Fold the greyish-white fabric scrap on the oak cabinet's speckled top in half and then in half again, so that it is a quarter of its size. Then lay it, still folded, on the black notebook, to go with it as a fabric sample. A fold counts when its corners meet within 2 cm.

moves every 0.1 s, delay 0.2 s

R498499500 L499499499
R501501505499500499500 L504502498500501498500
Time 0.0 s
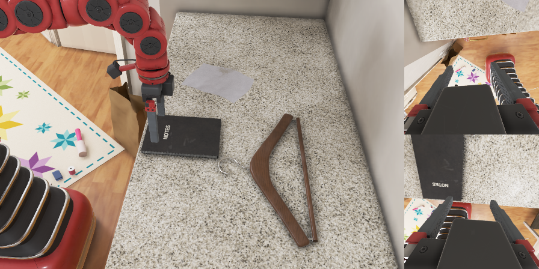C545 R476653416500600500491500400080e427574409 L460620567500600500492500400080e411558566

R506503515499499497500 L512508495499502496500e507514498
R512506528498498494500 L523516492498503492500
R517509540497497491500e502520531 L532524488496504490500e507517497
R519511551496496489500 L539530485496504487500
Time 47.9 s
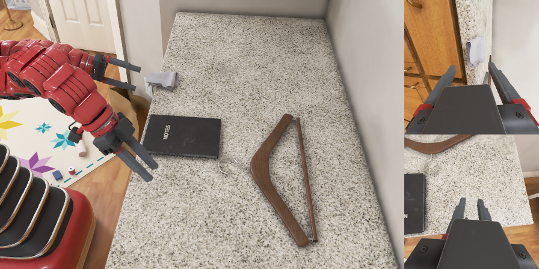C545 R475658385557581486475500403024e403623425 L450685505595531493531405497070e335665510

L530506498
L527504498
L521502499500500500490
L513500499
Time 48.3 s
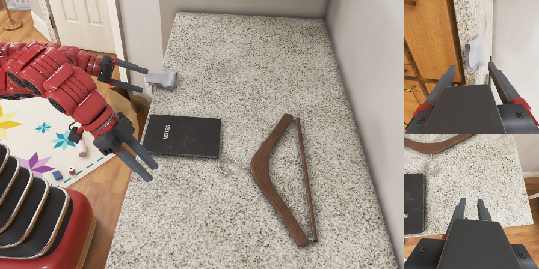C545 R475658385557581486475500403024e403623425 L457686505595531493531405497070e342667509

L506498500500500500463
L502497500
L500496500500500500460
L499496500500500500468
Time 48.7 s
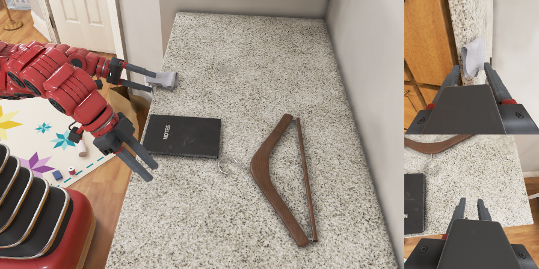C545 R475658385557581486475500403024e403623425 L463687504595531493531405497045e348667508

L499496500
L499496500
L499497500
hold
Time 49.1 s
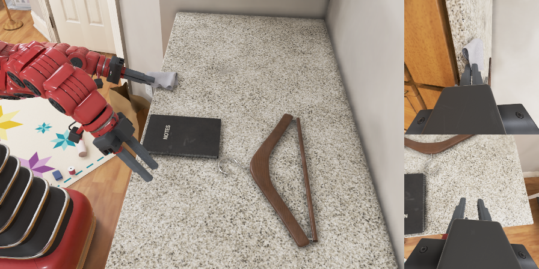C545 R475658385557581486475500403024e403623425 L463686504595530493530405497002e348667508

hold
hold
L499490500
L500480500e504495502
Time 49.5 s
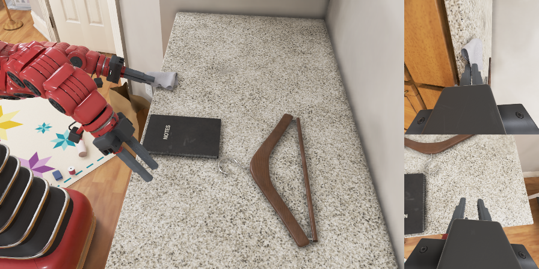C545 R475658385557581486475500403024e403623425 L463685504595531493531405497002e348667508

L504467499500502502500e511491503
L510457497500504503500
L520452494501506506500
L529454489501508508500
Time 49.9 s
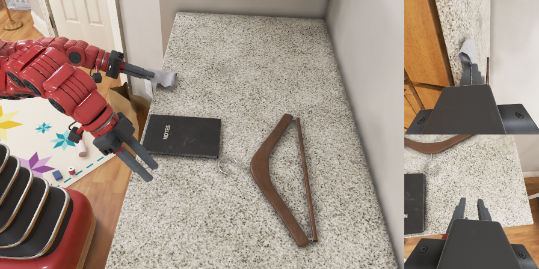C545 R475658385557581486475500403024e403623425 L463679504594532492532405497002e348665508

L540461485502509509500
L547472483502510510500
L548484483502509509500
L545494484501508509500
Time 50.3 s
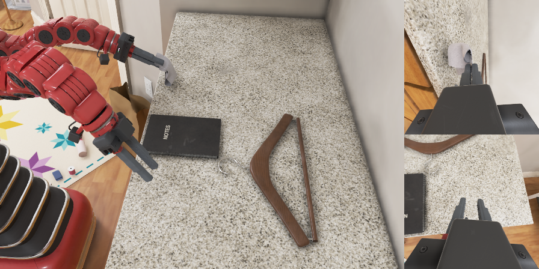C545 R475658385557581485475500403024e403623425 L473666500591539485539408493002e363660509

L538500486501507507500e551484505
L530501489501505505500e540487506
L518502493501504504500e526491505
hold
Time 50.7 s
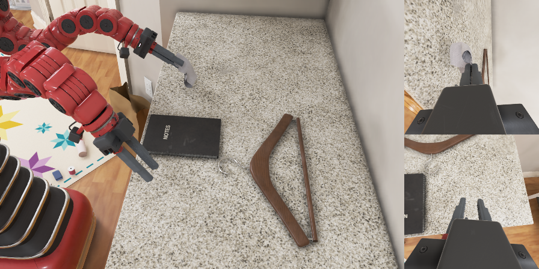C545 R475658385557581485475500403024e403623425 L488664495585548478546412488002e383653510

L502501499
L500500500500500500500
hold
hold
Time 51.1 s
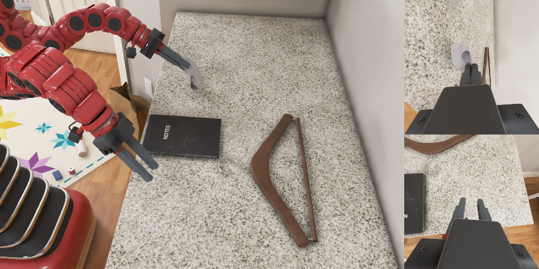C545 R475658385557581486475500403024e403623425 L492665494583550476548413486002e389651511

hold
L499507501500500501500
L497515501500500502500
L495523502501500503500
L492527502501500504500
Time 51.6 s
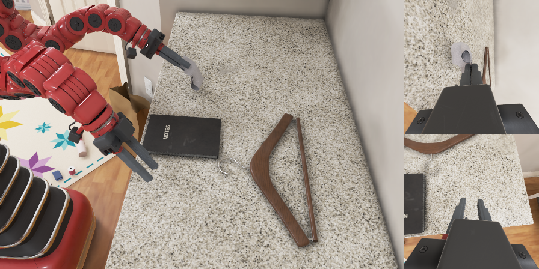C545 R475658385557581486475500403024e403623425 L492665494583550476548413486002e389651511

L488528503501500504500
L485528504501500504500
L482526505502500504500
L481523505502500504500
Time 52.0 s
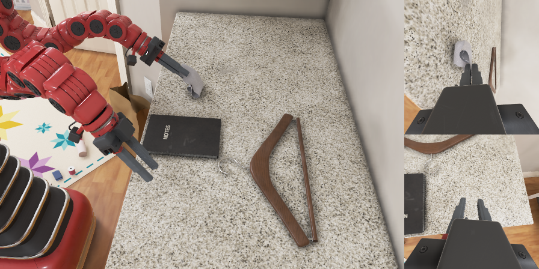C545 R475658385557581486475500403024e403623425 L490674494581553477551415485002e387654511

L482518505501500504500
L486512504501500503510
L492505503500500502506
L497500501500500501504
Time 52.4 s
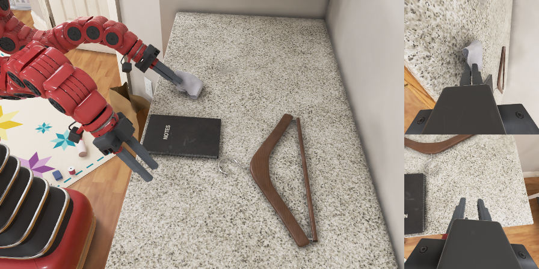C545 R475658385557581486475500403024e403623425 L485681496579557478555418484002e382657512

L500497500
L501496499
L499496500
L495497501500500500506
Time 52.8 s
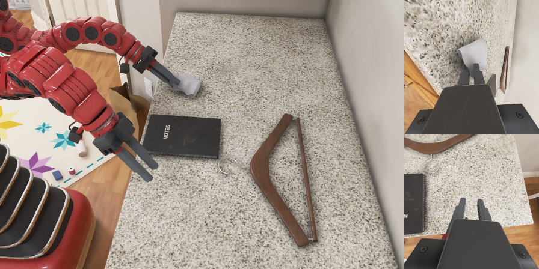C545 R475658385557581486475500403024e403623425 L483683497578559478557419484013e381657512

L488496503
L482495505
L479493506503504500500
L479492506507508501500
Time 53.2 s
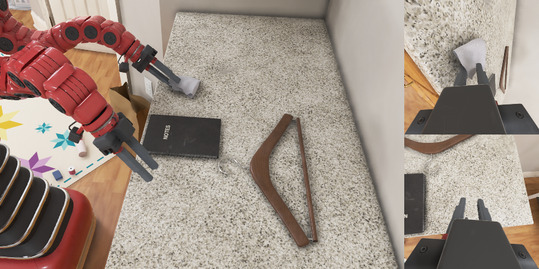C545 R475658385557581486475500403024e403623425 L482682497578559478557419484019e381657512

L483490505511512501500e500494522
L487488504514516502500
L490488503516518502500
L492488502517519503500
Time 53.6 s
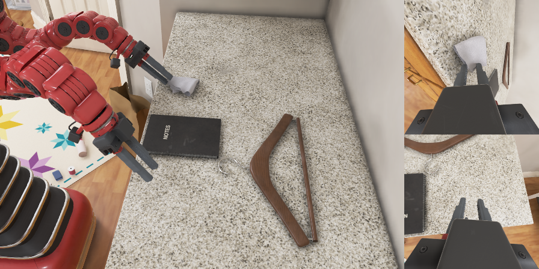C545 R475658385557581486475500403024e403623425 L475680499576560476555420476019e377657516

L495486501517519502500
L497486500517519503500
L500486500517519503500
L502486500516519503500
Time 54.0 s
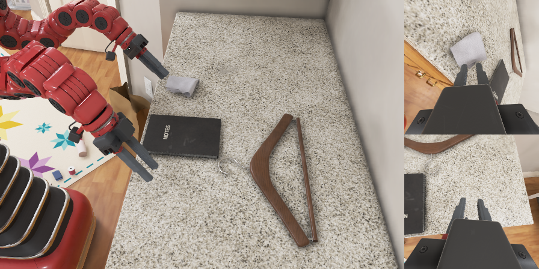C545 R475658385557581486475500403024e403623425 L473676499570566473550428452019e381652523

L505486499516519502500
L506488498516519502500
L509489497517519502500
L510492497517518502500
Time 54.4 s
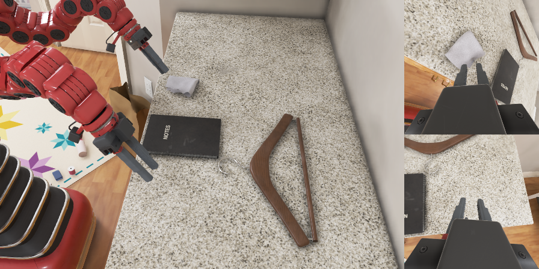C545 R475658385557581486475500403024e403623425 L474672499562573472539440430019e389646527

L511495496517518503500
L512496496516518502500
L512497496516519502500
L512499496517519502500
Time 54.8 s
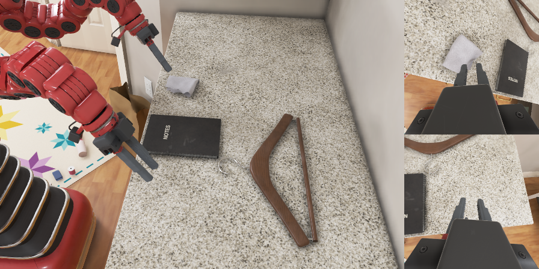C545 R475658385557581486475500403024e403623425 L476670498556579473526453415019e398639528

L512500496517518502500
L511501495517518502500
L511502496517518502500
L512502496517518502500
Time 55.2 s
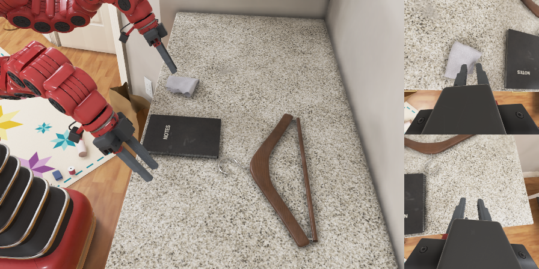C545 R475658385557581485475500403024e403623425 L481670497548585478505472404019e407633526

L511503497517518501500
L510503497516517501500
L507501497511513501500
hold
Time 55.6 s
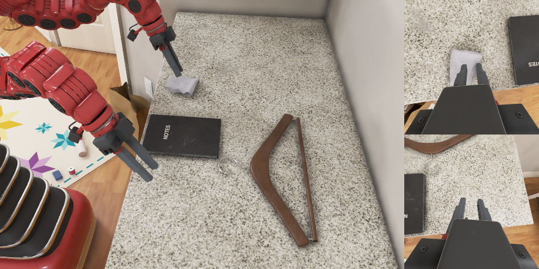C545 R475658385557581485475500403024e403623425 L485671495541590485486490402019e414628521

L500500500
hold
L499498501501500499500
hold
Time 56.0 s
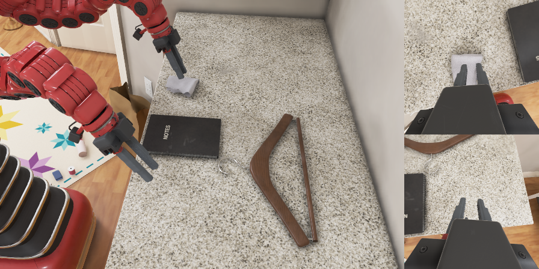C545 R475658385557581486475500403024e403623425 L487672494539592489475499403019e416625517

hold
L494504498502498500500
L488509496504497501500
L483516493506495501500
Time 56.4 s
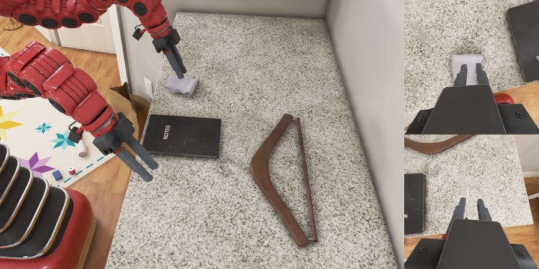C545 R475658385557581486475500403024e403623425 L487672495539591490474500403019e416625517

L481521493507494501500
L483525494506495501500
L486527495504497501500
L490525497
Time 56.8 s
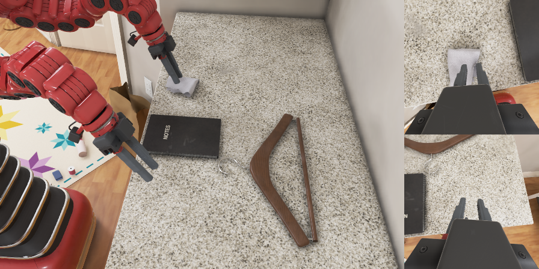C545 R475658385557581486475500403024e403623425 L483676493539592496479505402019e413628514

L494520499
L497512501
L499505502500500500495
L500501503
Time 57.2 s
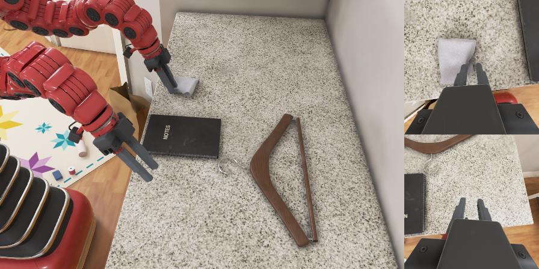C545 R475658385557581486475500403024e403623425 L480685492538592501481508402019e410633511

L500499504500500500490
L500499505
L500498505500500500495
hold
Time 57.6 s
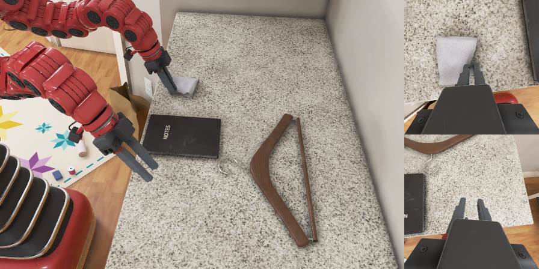C545 R475658385557581486475500403024e403623425 L480686492538592501481508402009e410634512

L499498502
L499498501
hold
hold
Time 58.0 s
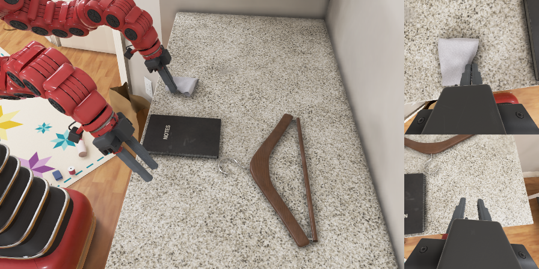C545 R475658385557581486475500403024e403623425 L480686493538592501481508402001e410634512

hold
hold
R499498511500499500504 L499492502
R499498523500498501500 L500485504
R499497539500497501500 L501477508498500500500
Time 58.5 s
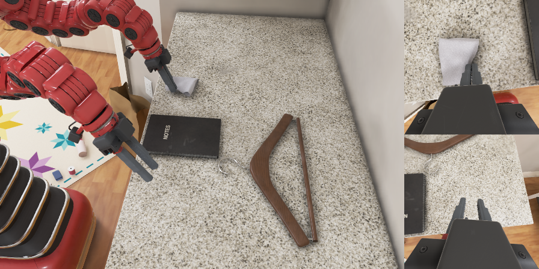C545 R475658385557581486475500403024e403623425 L480685493538592501481508402001e410634513

R499496550500497502500 L502472513495501500500
R499496558500496502500 L503471518493501500500
R499496562500496502500 L504473522492502501500
R498498564500496503500 L505478525492502501500
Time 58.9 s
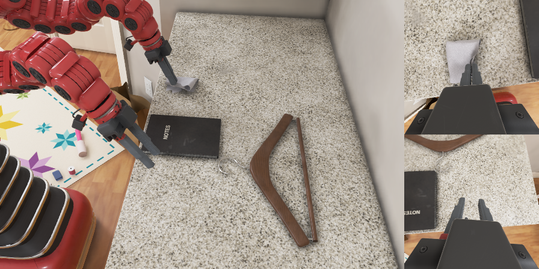C545 R475658397556582487478500402028e402623433 L481679496538592498481506402001e411631515

R498499565500496503500e493494543 L506482528492502501500
R498500565500496503500e492493542 L506487530491502501500
R498500565501495502500 L507490531491502501500
R497501565501495502500 L507496532491502501500
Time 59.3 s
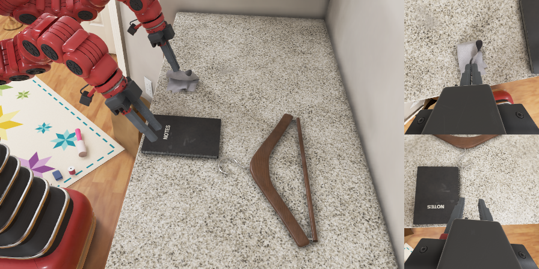C545 R475657417555583490482499402028e400622446 L482672504537592489479497402001e413627524

R497502564501495502500 L506501532492501501500
R497503564500496502500 L505507531492501501500
R497504564500496502500 L505511529492501501500
R496505564500496502500 L504516526492501500500
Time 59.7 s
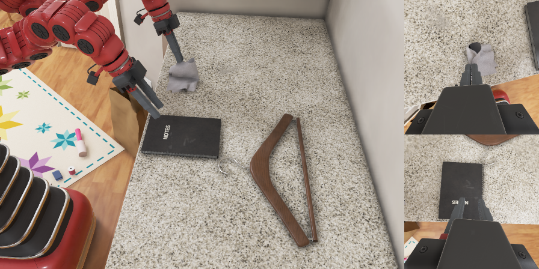C545 R475658438553585493487500401028e397620459 L485671514535591480477487403001e415625534

R496507564501495503500 L504519523492501500500
R496508564501495502500 L503520517493501500500
R496509563501495502500 L500519511494501500500
R496511561501495502500 L499513505
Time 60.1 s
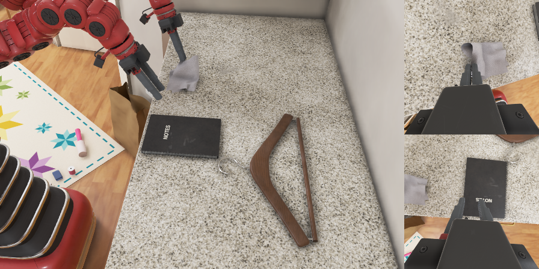C545 R474660459551586495492499400028e394619468 L487677523534589471476478405001e415626541

R497512559501496502500
R497514553501496502500
R498514546501496502500
R498514537
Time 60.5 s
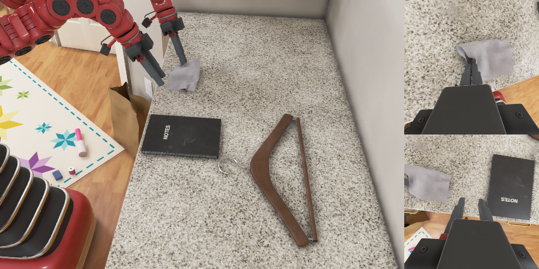C545 R473664479549587498497499400028e393619475 L487681525534588467475474407001e415628543

R499512528
R499508517501498500500
hold
R499500502501499500500
